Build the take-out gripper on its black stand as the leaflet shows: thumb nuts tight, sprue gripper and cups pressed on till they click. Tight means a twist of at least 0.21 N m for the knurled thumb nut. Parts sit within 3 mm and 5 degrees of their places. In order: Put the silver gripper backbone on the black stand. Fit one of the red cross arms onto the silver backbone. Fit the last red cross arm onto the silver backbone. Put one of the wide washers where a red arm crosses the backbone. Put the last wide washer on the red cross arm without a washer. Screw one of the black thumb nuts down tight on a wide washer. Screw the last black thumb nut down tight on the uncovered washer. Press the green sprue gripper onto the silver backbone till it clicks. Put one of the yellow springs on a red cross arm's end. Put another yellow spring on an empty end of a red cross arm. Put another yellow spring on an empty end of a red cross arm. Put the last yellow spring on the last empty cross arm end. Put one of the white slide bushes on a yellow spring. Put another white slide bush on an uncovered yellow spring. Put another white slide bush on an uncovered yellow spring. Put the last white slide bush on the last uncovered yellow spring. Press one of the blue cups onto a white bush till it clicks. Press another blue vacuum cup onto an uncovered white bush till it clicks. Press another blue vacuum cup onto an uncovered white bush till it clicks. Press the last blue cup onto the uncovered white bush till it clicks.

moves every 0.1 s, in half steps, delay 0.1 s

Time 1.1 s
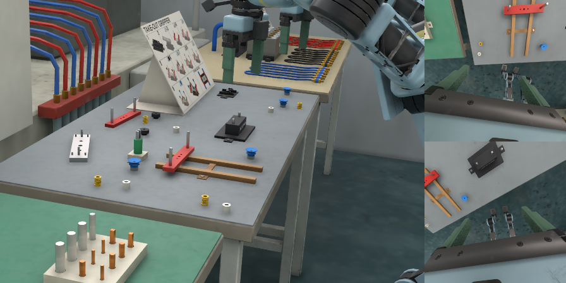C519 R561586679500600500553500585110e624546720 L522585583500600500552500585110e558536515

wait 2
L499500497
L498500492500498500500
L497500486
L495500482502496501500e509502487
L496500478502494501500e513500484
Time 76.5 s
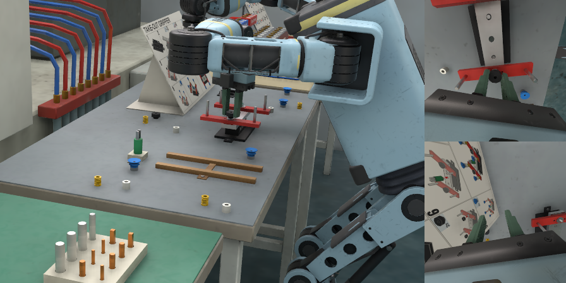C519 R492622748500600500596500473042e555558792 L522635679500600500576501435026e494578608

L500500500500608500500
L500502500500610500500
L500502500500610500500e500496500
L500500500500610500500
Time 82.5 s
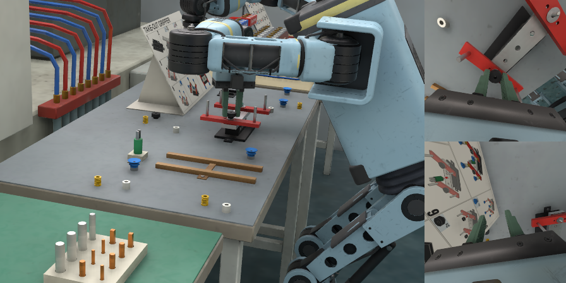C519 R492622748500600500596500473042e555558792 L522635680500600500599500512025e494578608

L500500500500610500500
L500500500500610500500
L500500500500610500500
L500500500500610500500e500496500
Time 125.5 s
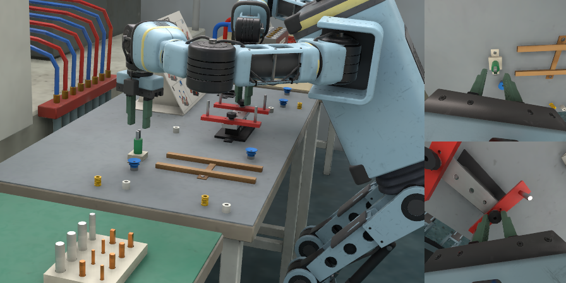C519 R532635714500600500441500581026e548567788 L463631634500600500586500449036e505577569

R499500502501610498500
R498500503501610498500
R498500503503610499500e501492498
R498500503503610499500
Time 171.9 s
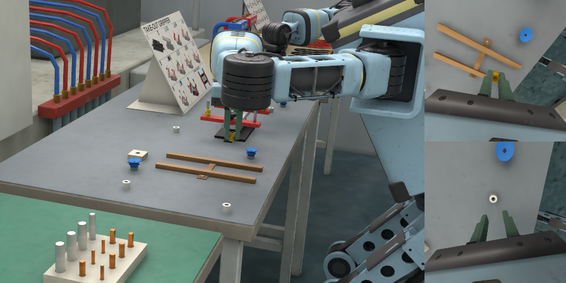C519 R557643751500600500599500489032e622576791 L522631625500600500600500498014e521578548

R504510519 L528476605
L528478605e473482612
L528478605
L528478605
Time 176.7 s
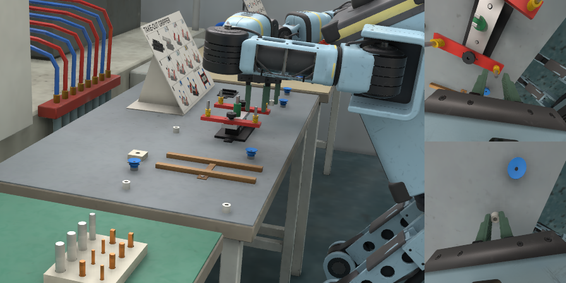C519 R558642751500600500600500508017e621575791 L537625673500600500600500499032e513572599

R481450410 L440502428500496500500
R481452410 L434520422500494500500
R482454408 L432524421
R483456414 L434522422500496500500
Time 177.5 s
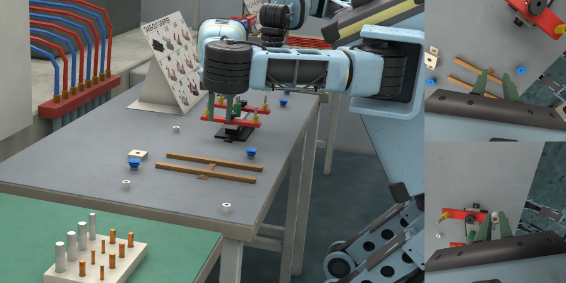C519 R550624717500600500600500508017e593564781 L512629643500600500600500505032e514577566

R496498488 L432524421e522510438
L432522421499496502500
L432520421499494502500
L432522421
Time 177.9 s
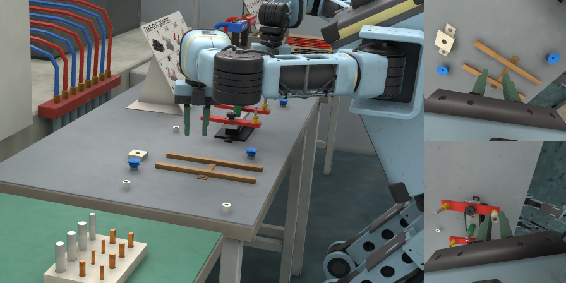C519 R549622713500600500600500508017e589563779 L497634626500600500600500508032e519579552

L432524421500496500500
L433522424500494500500e517504471
L434522422499494502500e513502477
L432522421499494502500e513506480
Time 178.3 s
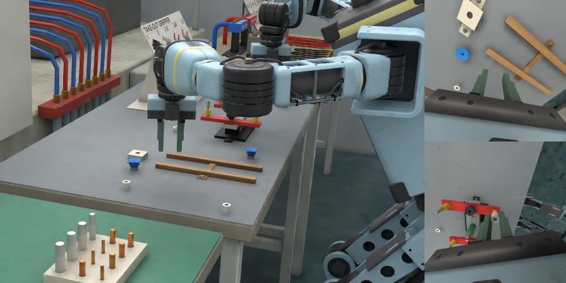C519 R549622713500600500600500508017e589563779 L481639607501600500599499513032e524581543

L434522422e508508488
L437520429499496502500e503504495
L445522435e501506498
L457514452
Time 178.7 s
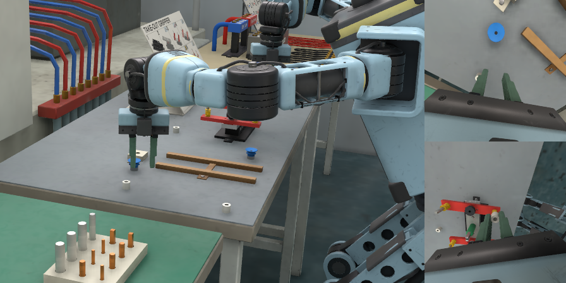C519 R549623713500600500600500508017e589563779 L468643593500600500599500516032e525582541

L472510469
L487506484
L496502495
hold
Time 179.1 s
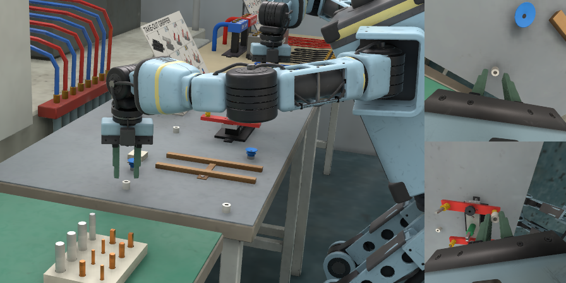C519 R549622713500600500600500508017e589563779 L462646585500600500599500516032e525583541

hold
R498500489
R496502481
R494504479
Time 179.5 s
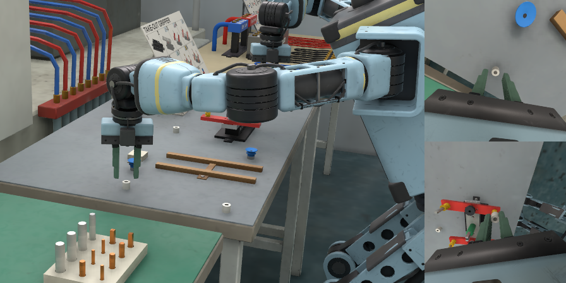C519 R549623712500600500600500508017e588562778 L462646585500600500599500516032e525583541

R497504483
R499506490
R499508497
R501510503
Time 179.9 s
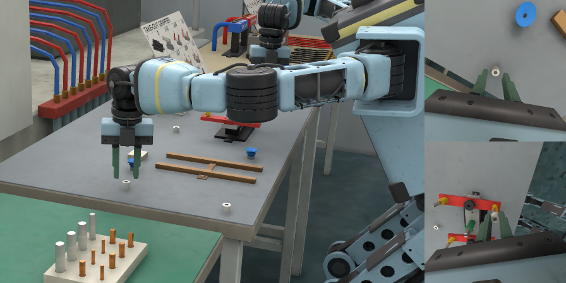C519 R548623709500600500600500508017e585562776 L462646585500600500599500516032e525583541

R499510504
R499510502
R500510500
hold
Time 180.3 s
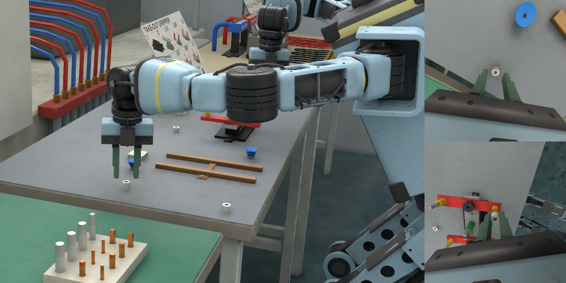C519 R548625709500600500600500508017e585564777 L462646585500600500599500516032e525583541

R500502500
hold
hold
R500512500 L500512500
R500522500 L502522501
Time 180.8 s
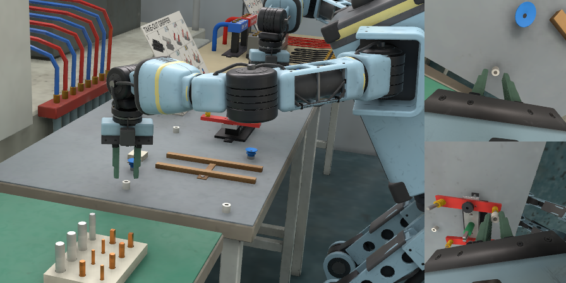C519 R548626709500600500600500508017e585564777 L462646585500600500599500516032e525583541

R501524498 L501524503
R500516500 L499520502
R502508501 L500514500
hold
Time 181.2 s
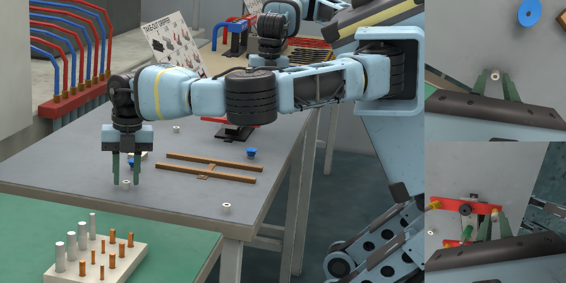C519 R548631709500600500600500508017e584566777 L462650585500600500599500516032e525585542

L500502500
R500502500
R500502500501500498512 L500500500500500500477
hold
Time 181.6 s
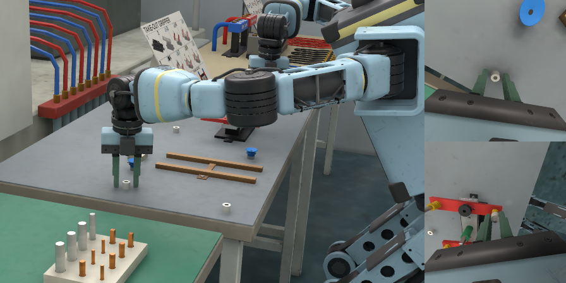C519 R548631709500600500600500508018e584567777 L462651585500600500599500516032e525586542

R500500500500500500500
hold
R500488500 L502488501
R500470500 L503466507
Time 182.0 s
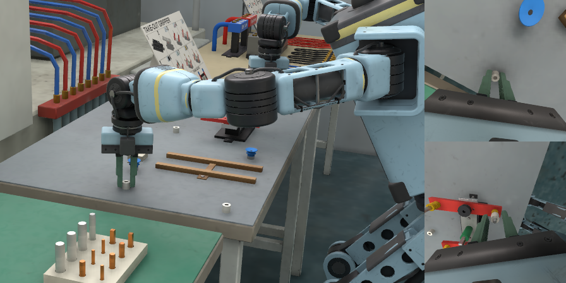C519 R548631709500600500600500508029e584567777 L462651585500600500599500516017e525586542

R498456513500500500503 L511452527
R497450537 L522456558
R495464562e550486526 L531464583e482484527
R492488581 L536472594e481484533
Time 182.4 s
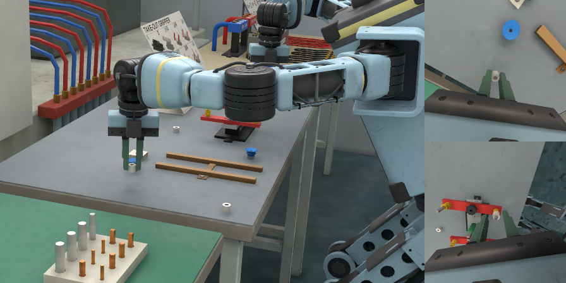C519 R548622714500600500600500508032e588564778 L465642594500600500599500516017e524583543

R491504585 L536478594e479490539
R493506575 L535480595e478494543
R493504560 L537480597e478492548
R497504544 L538480595e478492555
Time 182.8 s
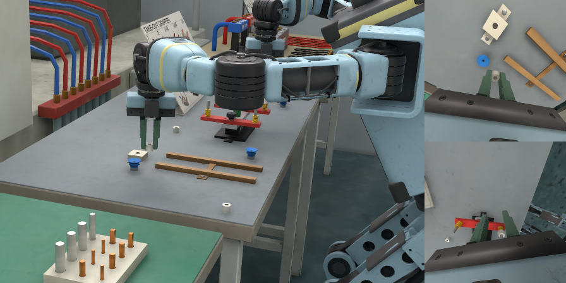C519 R547622731500600500600500508032e600565785 L473637614500600499599500516017e519580551

R498502528 L538478595e479490556
L536480594e479490563
L536482594501500498500e482492567
R498498499 L535476595
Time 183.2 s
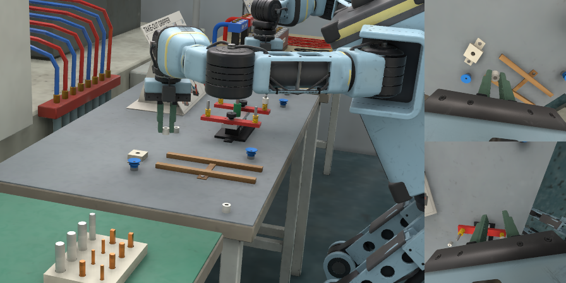C519 R546622736500600500600500508032e604566786 L482632637500600500599500516017e514578567

L536480594
L536478594
L537476597502500501500
L535478595e499482581
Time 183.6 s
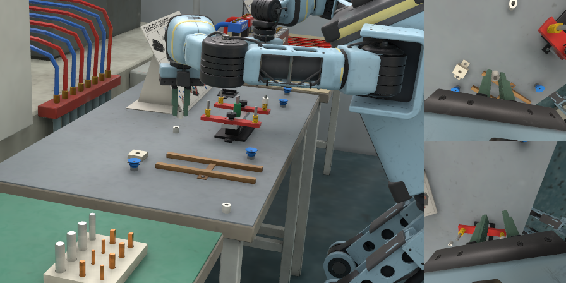C519 R546622736500600500600500508032e604566786 L489628655500600500599500516017e512577580

L534480593
L534480590
L530484578
L523490559
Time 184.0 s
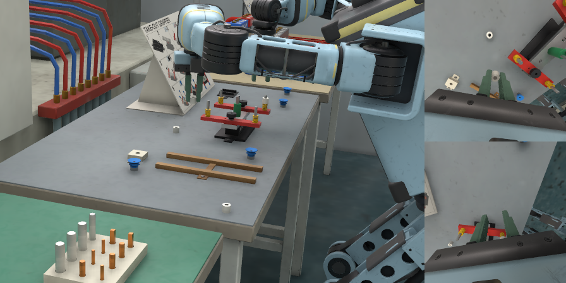C519 R546622736500600500600500508032e604566786 L497623675500600500599500516017e513574598

L515494539
L507498519
L503500507
hold
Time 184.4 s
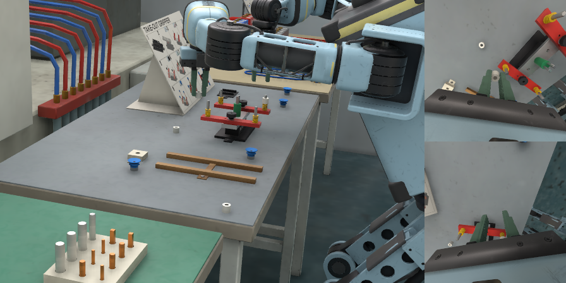C519 R546622736500600500600500508032e604566786 L500622682500600500599500516017e514573607

hold
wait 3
L515500503
L532502507
L535504509499500502500e501496506
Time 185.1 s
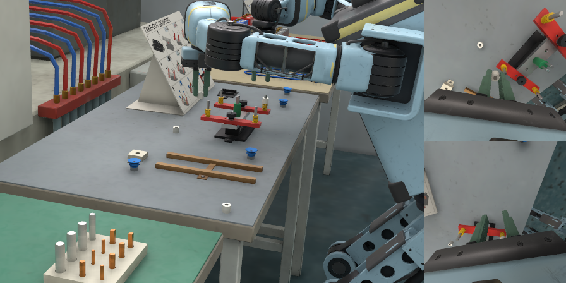C519 R546622736500600500600500508032e604566786 L502622683500600500599500516017e514573607

L527504506e501492506
L515506503
L504508501
L499510502
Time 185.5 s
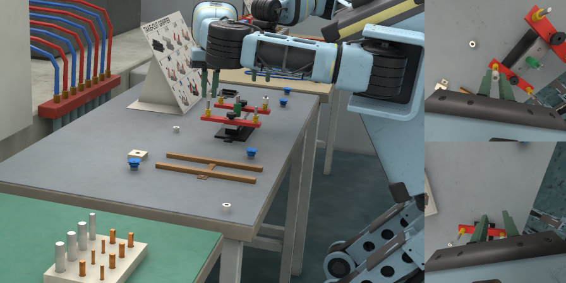C519 R546622736500600500600500508032e604566786 L507624684499600500599501516017e515573607

L498510503
L499510502
L500510500
hold
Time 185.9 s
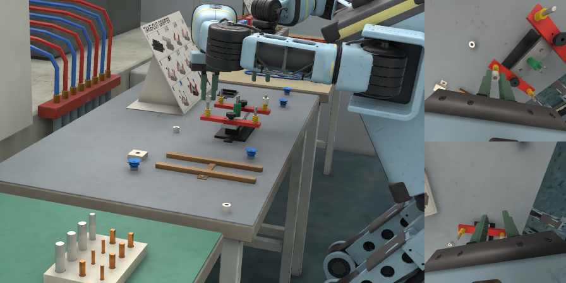C519 R546622736500600500600500508032e604566786 L506626684500600500599500516017e515574608

L500502500
hold
hold
L500512500
L501522498
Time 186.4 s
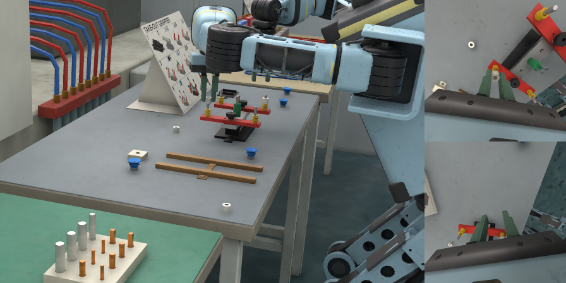C519 R546622736500600500600500508032e604566786 L506626684499600500599500516017e514574608

L501524498
L500516500500500500512
L500510500
hold
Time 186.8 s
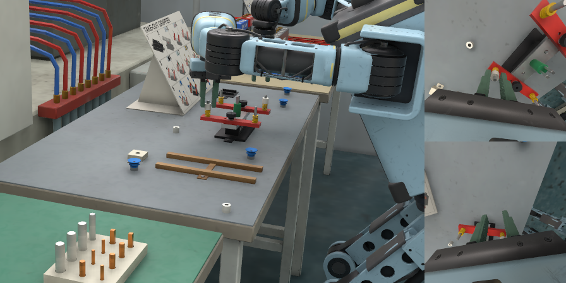C519 R546622736500600500600500508032e604566786 L506631684499600500599501516028e514577607

hold
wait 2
R497500498 L500496500
R479500484 L500476500
R458500469 L500454493500500500503
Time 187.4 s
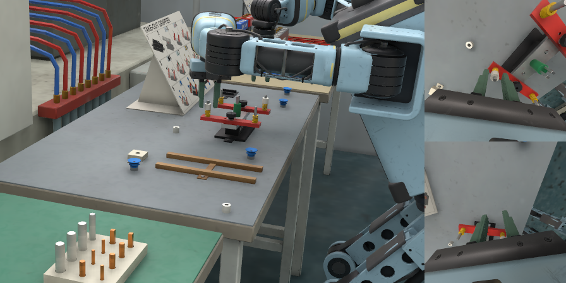C519 R545622735500600500600500508032e604566786 L506630684500600500599500516029e514577607

R436502452 L503456463
R420502440 L505472431e487482429
R413500432 L509494407499500497500e487492407
R413502435 L510512398
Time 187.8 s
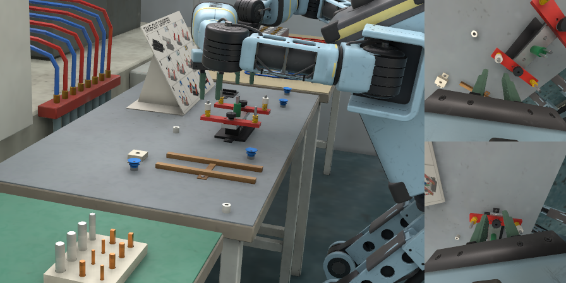C519 R531622725501600500600499508032e588565779 L507622674499600500599501516032e513573600

R415512436 L511522397
R418526438 L511524397
R419540441e430514429 L509522396
R422550443 L509520396
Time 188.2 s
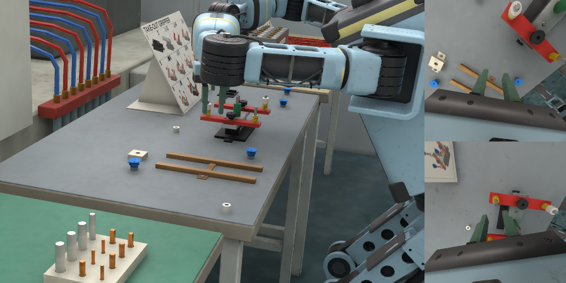C519 R513626711501600500600499508032e570566765 L509627652500600500599500516032e512575577

R424554445501500503500 L511522397
R424554445 L510522398e533506400
R426552446 L510522398
R431550449 L510520398
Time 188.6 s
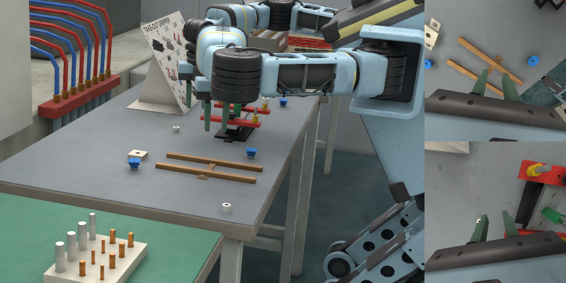C519 R496637699501600500600499507032e557571748 L511631629499600500599501516032e518578555

R445540461 L510520398
R458530472 L510520398
R476516486 L510520398
R490508493 L510522398
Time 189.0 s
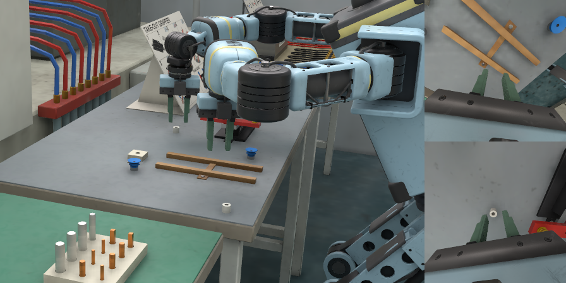C519 R485645690501600500600499508032e549578732 L513636607500600500599500516032e530580534

R496502499 L509522396500500500500
L510522398
L510520398
L509520400
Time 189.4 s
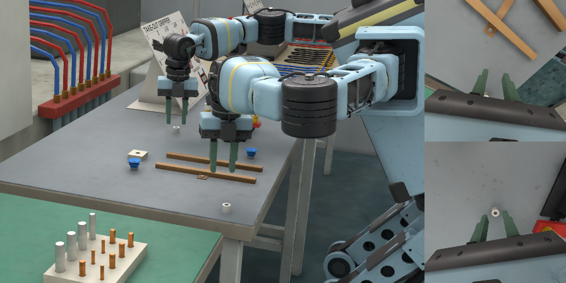C519 R484646690500600500600500508032e549579730 L515641584499600500599501516032e548581517

L508520405
L508518416
L506514437
L503512459
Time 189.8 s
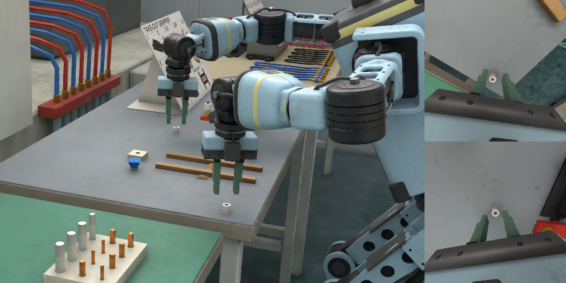C519 R484646690500600500600500508032e549579730 L517645565500600500599500516032e566579508

L502506479
L500502493
hold
hold
R502510501
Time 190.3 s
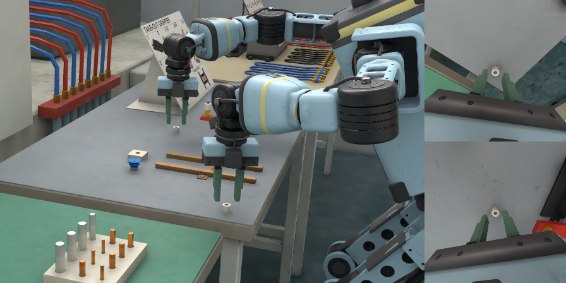C519 R484646690500600500600500508032e549579730 L517646561500600500599500516032e571578506

R502522501
R502526501
R500520500
R500512500
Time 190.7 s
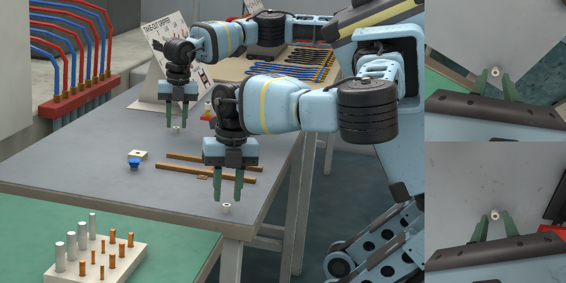C519 R484649691500600500600500508032e549581730 L517646561500600500599500516032e570579506

R500506500
R500504500
hold
R500500500500500500478
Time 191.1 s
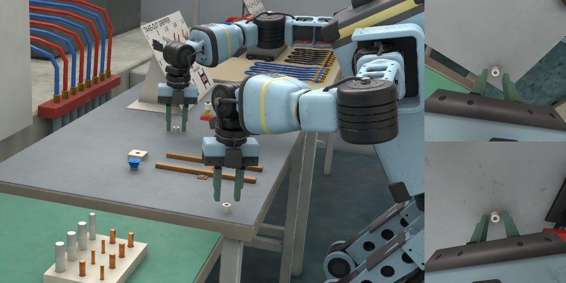C519 R484651691500600500600500508032e549582730 L517646561500600500599500516032e570579506

hold
hold
hold
hold
hold
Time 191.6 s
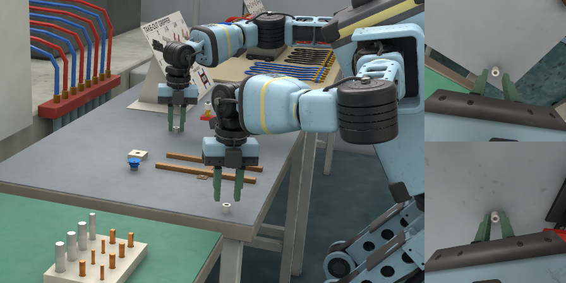C519 R484651691500600500600500508017e549582730 L517646561500600500599500516032e570579506

hold
hold
R502488501
R503466502
R515448517
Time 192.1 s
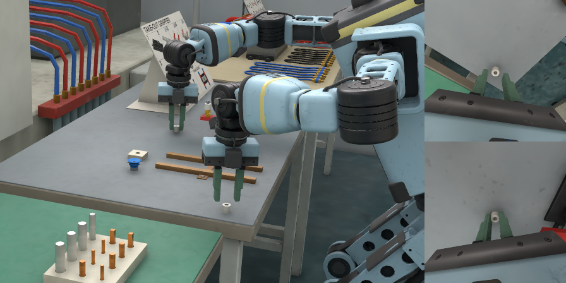C519 R485649691500600500600500508017e549582730 L517646561500600500599500516032e570579506

R533440537
R548438554
R557442559
R557446562
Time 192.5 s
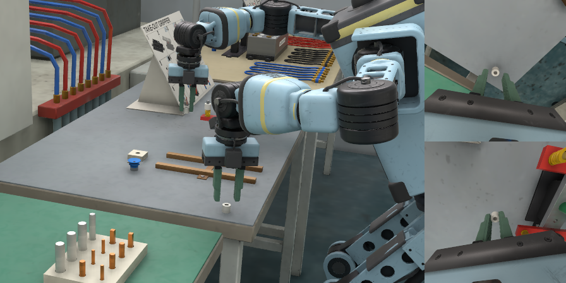C519 R492636699499600500600501508017e553574742 L517646561500600500599500516032e570578506

R557448562
R557450562e551466568
R557456562e555468561
R552470556
